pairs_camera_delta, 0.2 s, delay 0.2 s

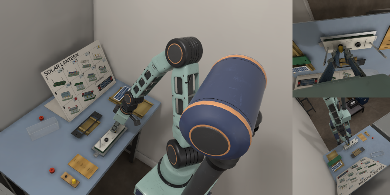R -167 159 1179, -41 57 71, -36 62 -70, 16. Base. Camera 1025, 15 -70 -70

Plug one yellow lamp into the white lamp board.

position x=-4 y=+11 z=+12 rotation rx=-0.1 ry=+0.1 rz=-0.1 grip=-16 | base forward=+0 left=+0 turn_left=+0.0
